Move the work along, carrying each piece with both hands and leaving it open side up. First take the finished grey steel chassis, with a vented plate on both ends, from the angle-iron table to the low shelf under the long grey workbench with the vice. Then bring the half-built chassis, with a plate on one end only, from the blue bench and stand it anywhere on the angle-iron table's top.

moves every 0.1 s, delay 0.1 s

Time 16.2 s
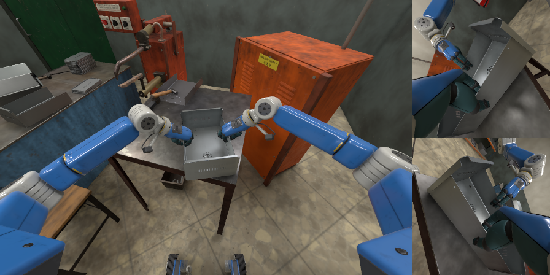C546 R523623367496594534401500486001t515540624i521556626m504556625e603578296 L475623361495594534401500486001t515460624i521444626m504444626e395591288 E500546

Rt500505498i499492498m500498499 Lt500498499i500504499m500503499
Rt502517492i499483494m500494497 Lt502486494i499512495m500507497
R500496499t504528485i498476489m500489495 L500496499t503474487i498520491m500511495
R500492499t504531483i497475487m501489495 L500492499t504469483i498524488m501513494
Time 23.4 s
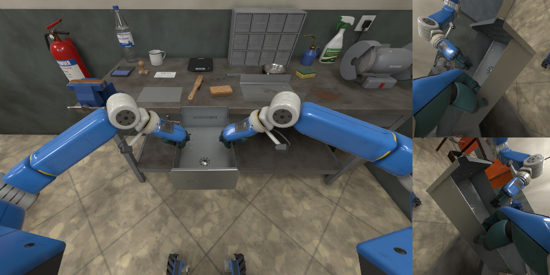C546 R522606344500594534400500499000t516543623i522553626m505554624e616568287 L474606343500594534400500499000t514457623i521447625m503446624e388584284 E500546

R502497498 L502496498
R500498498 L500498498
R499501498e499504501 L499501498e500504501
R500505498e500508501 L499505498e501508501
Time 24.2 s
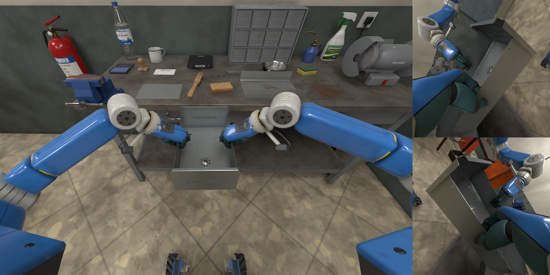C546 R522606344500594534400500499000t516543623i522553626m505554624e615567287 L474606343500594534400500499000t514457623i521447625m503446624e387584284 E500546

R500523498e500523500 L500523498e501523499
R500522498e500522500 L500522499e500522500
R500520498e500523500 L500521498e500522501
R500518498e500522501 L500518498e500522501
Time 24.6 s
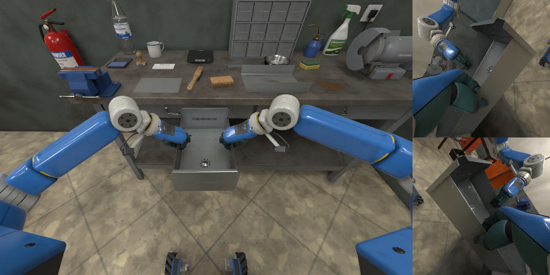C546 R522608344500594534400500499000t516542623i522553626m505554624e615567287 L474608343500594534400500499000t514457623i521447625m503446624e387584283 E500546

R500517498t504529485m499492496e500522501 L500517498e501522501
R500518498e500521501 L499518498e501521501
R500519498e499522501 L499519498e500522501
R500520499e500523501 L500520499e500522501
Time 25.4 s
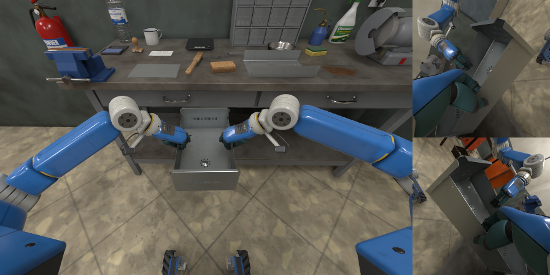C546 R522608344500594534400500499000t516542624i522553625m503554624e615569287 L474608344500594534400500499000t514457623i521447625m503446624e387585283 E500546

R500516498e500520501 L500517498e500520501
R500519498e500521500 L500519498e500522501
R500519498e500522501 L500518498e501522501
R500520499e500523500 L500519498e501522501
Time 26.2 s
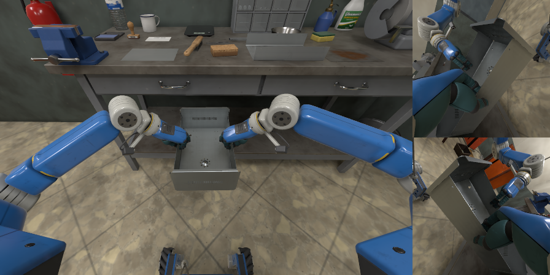C546 R522607344500594534400500499000t516542624i522553625m503554624e615569287 L474607344500594535400500499000t514457623i521447625m503446624e387585284 E500546

R501519499e500522500 L500518498e501522501
R501518498e500521500 L500518499e500521501
R500518498e500521500 L500518499e500521501
R500518498e500521501 L499518499t505471485i498523488m502513494e500521501
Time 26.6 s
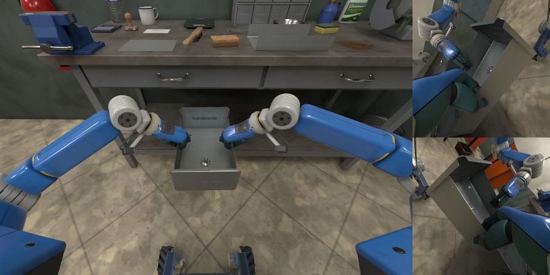C546 R522607344500594534400500499000t516542624i522553625m503554624e615569287 L474607344500594535400500499000t514457623i521447625m503446624e387585284 E500546

R500520499e500523500 L499520498e500522500
R500518499e500522500 L500519498e500522501
R501519499e500522500 L500519498e500522501
R501519499e500522500 L500519499e501522501
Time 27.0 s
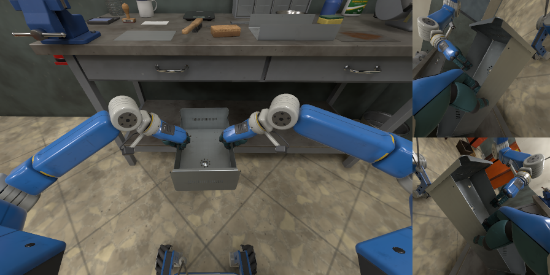C546 R522607344500594534400500499000t516542624i522553625m503554624e615568287 L474607343500594535400500499000t515458623i522447625m505447625e387584284 E500546

R500518498i496473485m501493496e500521500 L499518499e500521501
R500517499e500521501 L499517499e500521501
R500516499e500520501 L499515499e500520502
R501512499e500518501 L500512499e500518503
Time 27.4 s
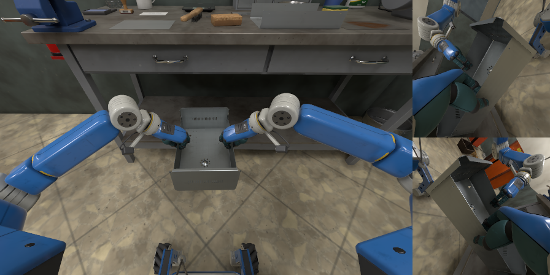C546 R522607344500594534400500499000t516542624i522553626m504554624e615568288 L474607344500594535400500499000t515458623i522447625m505447625e387585284 E500546

R501508498e500514500 L500508499e500514502
R500504498 L500504498e500508501
L499500498
hold
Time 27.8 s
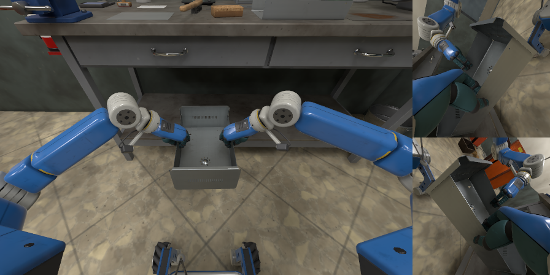C546 R522605344500594534400500499000t516542624i522553626m504554624e615568288 L474605344500594535400500498000t515458623i522447625m505447625e387584284 E500546

hold
hold
R501502502 L500502503
R501508507 L500508507
R501517514 L500517513
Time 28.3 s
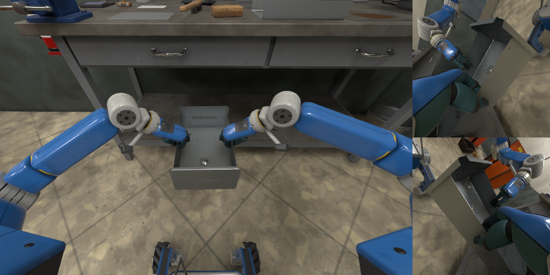C546 R522607345500594534400500499000t516542623i522553626m504554624e615569288 L474607345500594535400500499000t515458623i522447625m505447625e388585285 E500546

R501524520 L500524519
R501532525 L500532525
R502537529t503529485 L501537529
R502540531 L501540531
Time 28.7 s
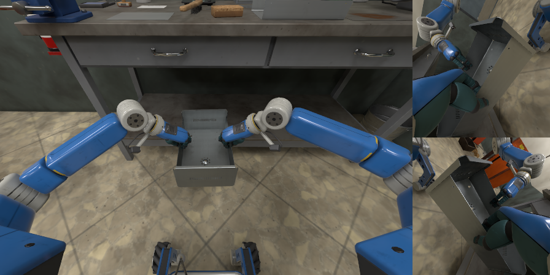C546 R522616352500594534400500499000t516542623i522553626m504554624e612574290 L475616352500594534400500499000t515458623i522447625m505447625e391588285 E500546

R502540532 L501540532
R501539531 L500539531
R501539531 L501539531
R501539531 L501538531
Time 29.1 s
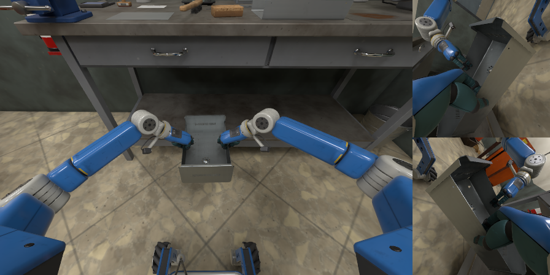C546 R522635367500594533400500499000t516542623i522553626m504554624e601584294 L475636366500594534400500499000t515458623i522447625m505447625e401595289 E500546

R502538531 L501538531
R501534528 L500535528
R501528524 L500529524
R501518518 L500519517
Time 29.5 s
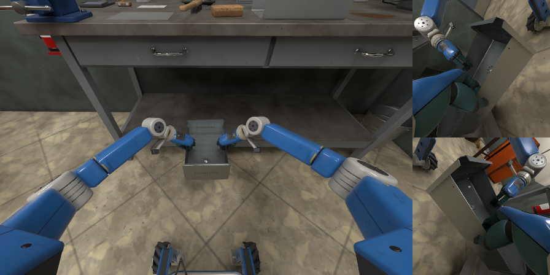C546 R523652378500594533400500499000t516542623i522553626m504554624e589590298 L475652378500594534400500499000t515458623i522447625m505447625e412598294 E500546

R501511511 L500511511
R501504505 L500503505
hold
hold
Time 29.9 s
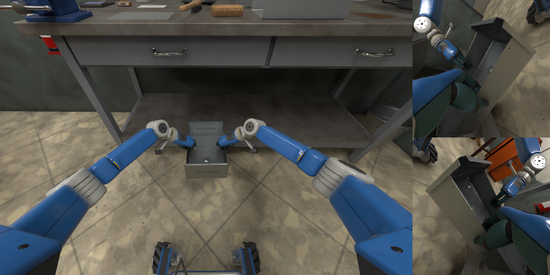C546 R523657383500594534400500499000t516542623i522553626m504554624e585592299 L476657382500594534400500499000t515458623i522447625m505447625e416599296 E500546

hold
Lt505471485m500512493 B502501500
B510501500
B521501499
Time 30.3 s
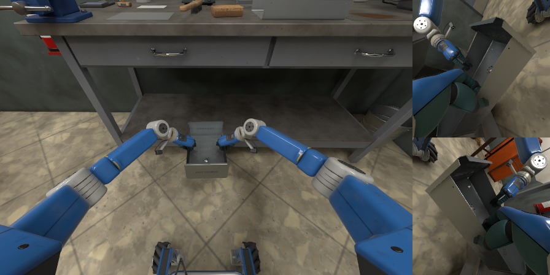C546 R523657383500594534400500499000t516542623i522553626m504554624e585592300 L476657383500594535400500499000t516458623i522447625m507447625e416599297 E500546

B532501499
Rt503528485i497472484 B542501499
B550501499
B557502499
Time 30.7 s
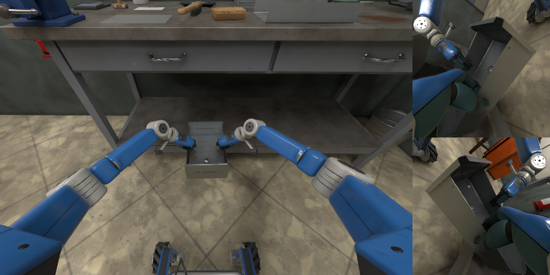C546 R523657383500594534400500499000t515542623i521553626m504554624e585592300 L476657382500594535400500498000t516458623i522447625m507447625e416599296 E500546

B561502499
B564502499
B566502499
B566502499
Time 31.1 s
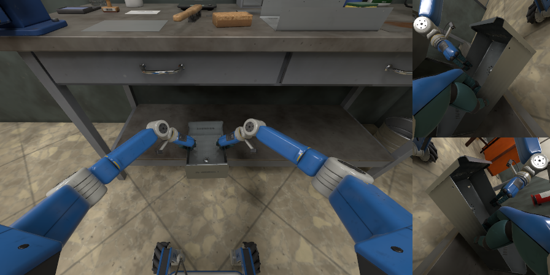C546 R523657383500594534400500499000t515542623i521553625m504554624e585592300 L476657382500594535400500498000t516458623i522447625m507447625e416599296 E500546

B564502499
R500495499 B560502499
B554501499
B546501499
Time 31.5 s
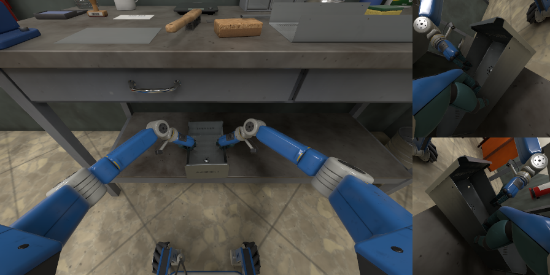C546 R523657382500594534400500499000t515542623i521553625m504554624e585592299 L476658382500594534400500498000t516458623i522447625m507447625e416599295 E500546

B537501499
B526501499
B517501500
Lt505470484m498512493
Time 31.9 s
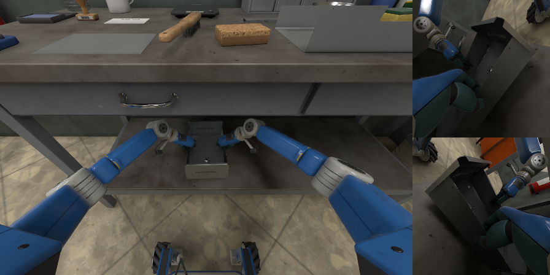C546 R523657383500594534400500499000t515542623i521553625m504554624e585592299 L476658382500594534400500499000t516458623i522447625m507447625e416599295 E500546

hold
hold
hold
hold
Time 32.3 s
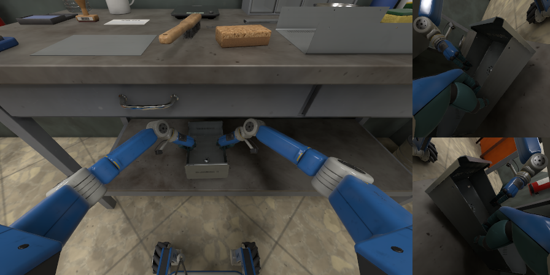C546 R523657383500594534400500499000t515542623i521553625m504554624e585592300 L476657382500594535400500499000t517458623i522447625m508447625e416599296 E500546

hold
R500496499 L500496499
R500500499 L500500499
R500504499 L500504499
R500510499 L500510499
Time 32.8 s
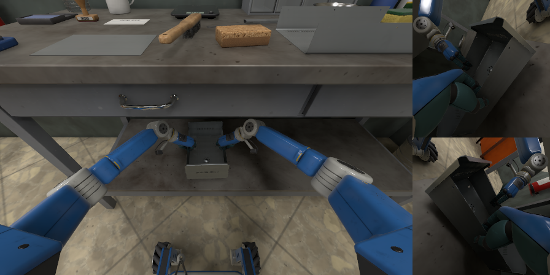C546 R523658383500594534400500499000t515542623i521553625m504554624e584592300 L476658382500594535400500498000t517458623i522447625m508447625e416599296 E500546

R500514499 L500514499
R500515498 L500515499
R500512499 L500512499
R500508499 L500508499t505470484i497522488m497513492
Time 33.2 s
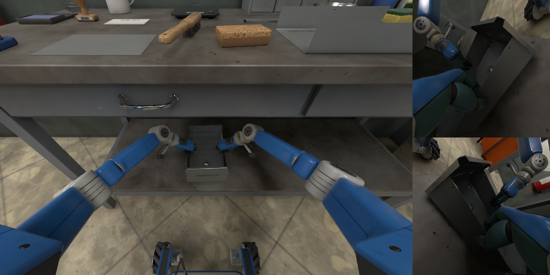C546 R523665383500594534400500499000t515542623i521552625m504554624e581595299 L476665382500594534400500498000t517458623i522447625m508447625e419601295 E500546

R500505499 L500505499
R500502499 L500502499
R500500499 L499501499
R500500499 L499502499
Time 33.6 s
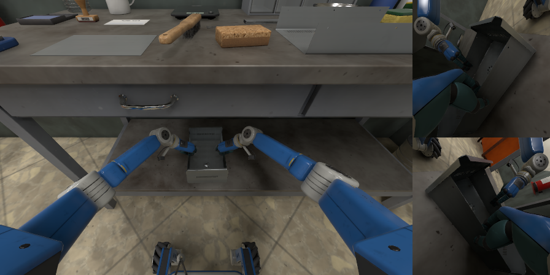C546 R523668383500594534400500499000t515542623i521552625m504554624e579596299 L476668383500594535400500499000t517458624i522448625m508447624e421602296 E500546

hold
Rm501494497
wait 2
R500500500t502515494i499485493m500497499 Lt503484493i498511495m497508496
Rt501500500i500499500m499500500 L499501499t500499500i500501500m500501500
R500498499t500498500i500502500m499502500 L499500499t500502500i500498500m501498500
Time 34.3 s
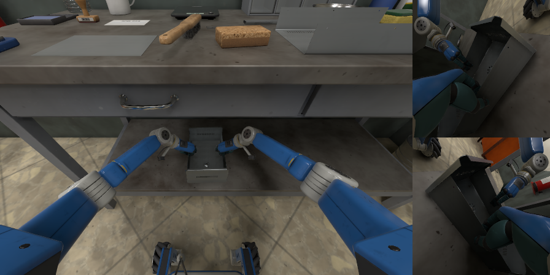C546 R523668384500594534400500499000t515541624i522552625m504554624e579597300 L476668383500594535400500499000t516459624i521447625m507447624e421602296 E500546

R500497498t500496500i499504500m500504500 L499498498t500504500i501496500m502496500
R500496499t500490500i500515501m500511500 L499496498t500511500i500487500m501490500
R500493499t500475500i500524499m500522501 L500493498t500524500i500474499m500477500
R500486498t500479500m500519501 L501485497t499521500i501477499m498480500
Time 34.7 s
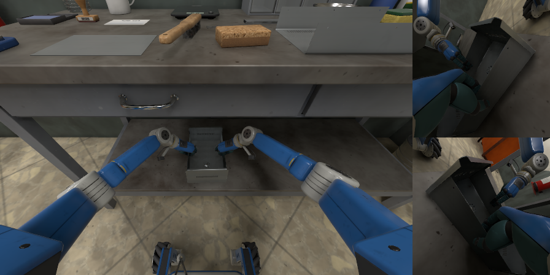C546 R523668383500594534400500499011t515535624i521561626m504561624e580596299 L475667382500594535400500498011t516465624i522440625m509440625e420602296 E500546

R500478496t500485500i500512499 L500478496t499515500i499486500m498488500
R500469495 L500469495i499497500m497495500
R500464494 L500465494i499501501m497498501
R500462493e519484501 L500462494m498499500
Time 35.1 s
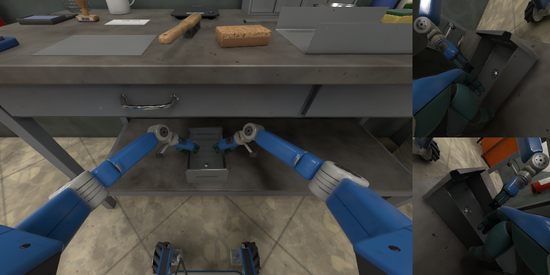C546 R523658382500594534400500499046t515516624i521578625m504577625e586593299 L476658381499594535400500498047t515484624i522421625m506423625e414599295 E500546

R500463492e519483500 L500463492
R500469483 L500469483
R500478472 L500479472
R500488461 L500489460
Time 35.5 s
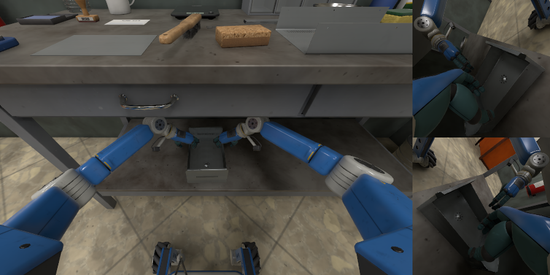C546 R523645376500594534400500499047t515516624i521578625m504577625e596587297 L476645376499594535400500498047t515485624i521422626m505423625e406597292 E500546

R500494453 L500494452
R500497449 L500497449
R500498449 L500498450
R499498458 L500498458
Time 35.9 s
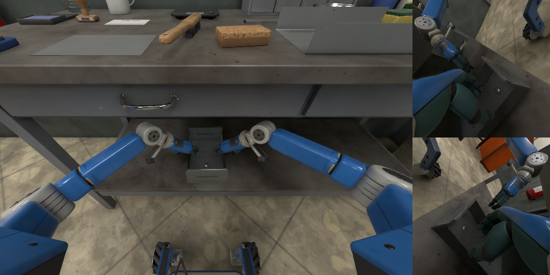C546 R523643360500594534400500499047t515516624i521578625m504577625e605587289 L476643359499594535400500498047t515484624i521422626m505423625e398599283 E500546

R499498469 L500498469
R500498483 L500499483
hold
hold
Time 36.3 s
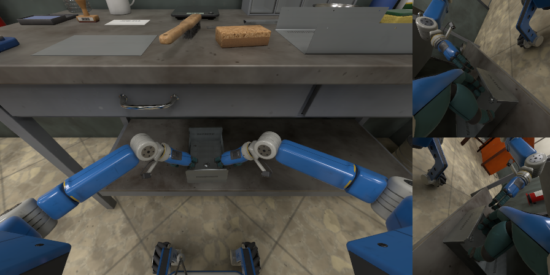C546 R523643347500594534400500499047t515516624i521578625m504577625e611587283 L476643346500594535400500498047t515484624i521422626m505423625e392601276 E500546

hold
L500498500
hold
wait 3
B498500502
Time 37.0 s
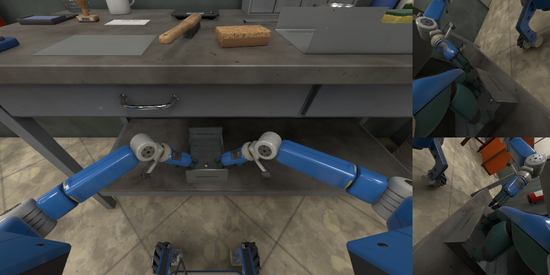C546 R523643347500594534400500499047t515516624i521578625m504577625e611587283 L476643346500594535400500498047t515484624i521422626m505423625e392601276 E500546

B493502508
L500498500 B486504516
B479505524
R499498499 B471507533
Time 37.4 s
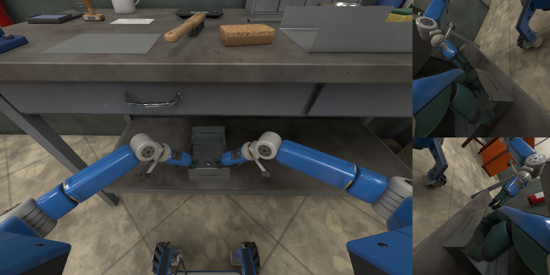C546 R522643347500594534400500499047t515516624i521578625m504577625e610587283 L475643346499594534400500498047t515484624i521422626m505423625e392601276 E500546

B464508541
B458509548
B452510554
B446511560
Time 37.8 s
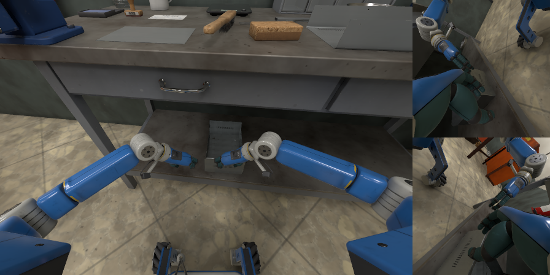C546 R523643347500594534400500499047t515516624i521578625m504577625e608587282 L475643346499594534400500498047t515484624i521422626m505423625e390601270 E500546

B442512566
B438512571
B435513574
B432513577
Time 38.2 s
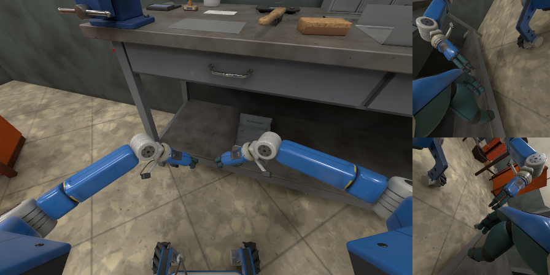C546 R523643347500594534400500499047t515516624i521578625m504577625e608587282 L476643346500594534400500498047t515484624i521422626m505423625e390601269 E500546

B431513579
B431513579
B431513578
B431513578
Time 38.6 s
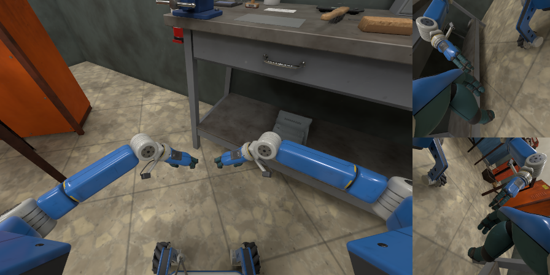C546 R523643347500594534400500499047t515516624i521578625m504577625e608587282 L476643346500594535400500498047t515484624i521422626m505423625e390601269 E500546

B433513576
B435513574
B439512569
B444511564
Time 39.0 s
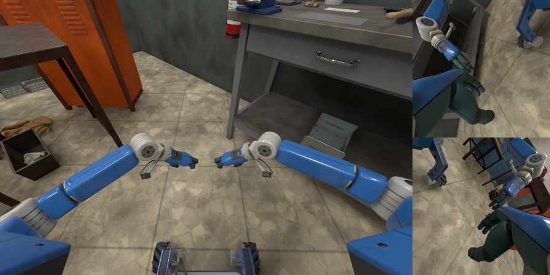C546 R523643347500594534400500499047t515516624i521578625m504577625e609587283 L476643346500594535400500499047t515484624i521422626m505423625e391601270 E500546

B449510559
B453510554
B459509546
B466508539
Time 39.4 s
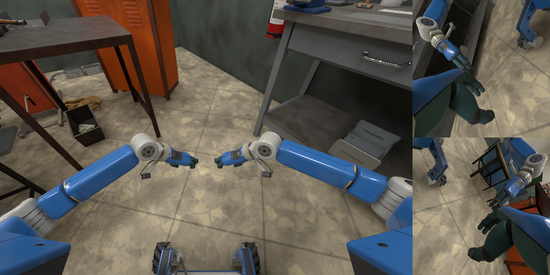C546 R523643347500594534400500499047t515516624i521578625m504577625e609587283 L476643346500594535400500498047t515484624i521422626m505423625e391601272 E500546

B473506531
B480505524
B487503515
B495502507
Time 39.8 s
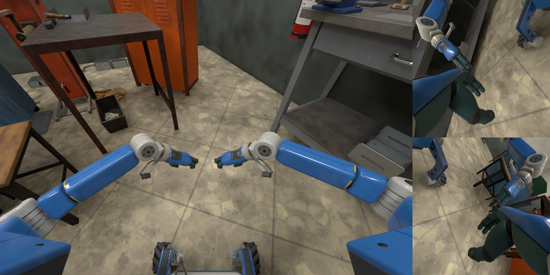C546 R523643347500594534400500499047t515516624i521578625m504577625e611587283 L476643347500594535400500498047t515484624i521422626m505423625e392601275 E500546

B500501505
B502503512
B503505522
B504508533
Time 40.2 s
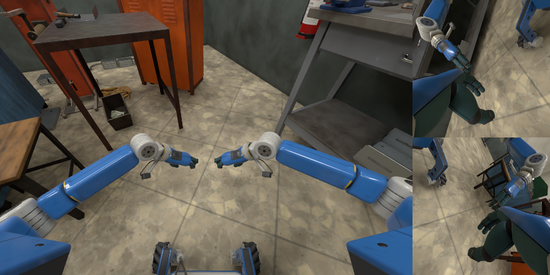C546 R522643347500594534400500499047t515516624i521578625m504577625e610587283 L475643346499594535400500498047t515484624i521422626m505423625e392601276 E500546

B505509542
B506511551
B507513557
B508515564
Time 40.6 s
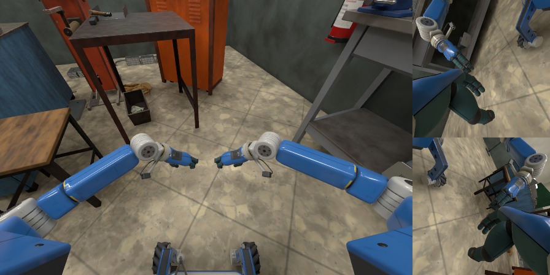C546 R522643347500594534400500499047t515516624i521578625m504577625e608587286 L475643346499594535400500498047t515484624i521422626m505423625e390601274 E500546

B508516569
B509517575
B509517577
B509518579
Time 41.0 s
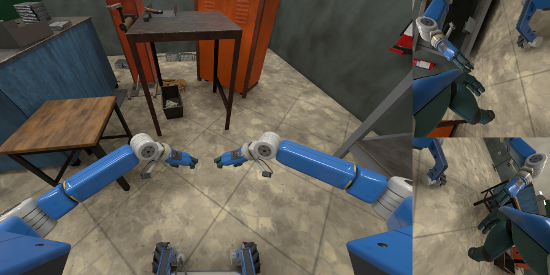C546 R523643347500594534400500499047t515516624i521578625m504577625e608587287 L475643346500594535400500498047t515484624i521422626m505423625e390601273 E500546

B509519580
B509518579
B508517577
B508517573
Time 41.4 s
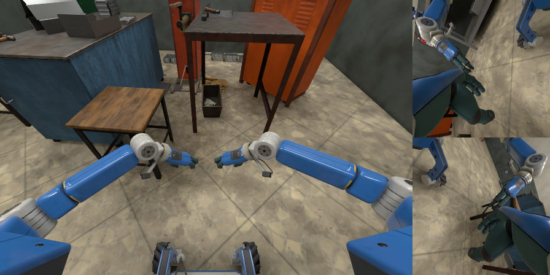C546 R523643347500594534400500499047t515516624i521578625m504577625e608587286 L476643346500594535400500498047t515484624i521422626m505423625e390601273 E500546

R500498499 B508516568
B507514562
B506512555
B506510547
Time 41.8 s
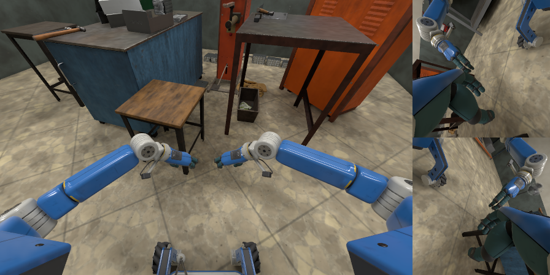C546 R523643347500594534400500499047t515516624i521578625m504577625e609587285 L476643346500594535400500498047t515484624i521422626m505423625e391601274 E500546

B505508538
B504507530
B502505520
B501502509
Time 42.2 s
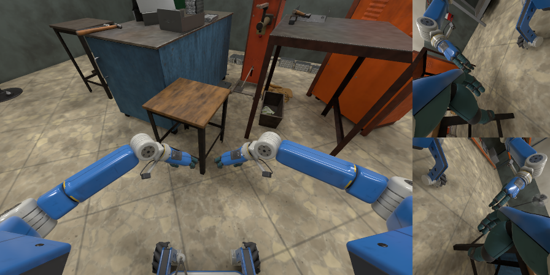C546 R523643347500594534400500499047t515516624i521578625m504577625e611587283 L476643346500594535400500499047t515484624i521422626m505423625e393601276 E500546

hold
hold
hold
hold
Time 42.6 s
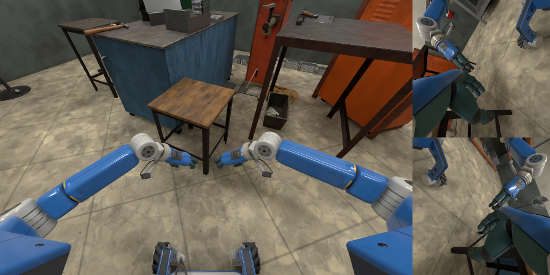C546 R523643347500594534400500499047t515516624i521578625m504577625e611587283 L476643346500594535400500498047t515484624i521422626m505423625e393601276 E500546

hold
R500497500 L500497500
R500493500e500495500 L500493500e500495500
R500488499e499490500 L500488499e500489500
R500483499e499484500 L500483499e500484500
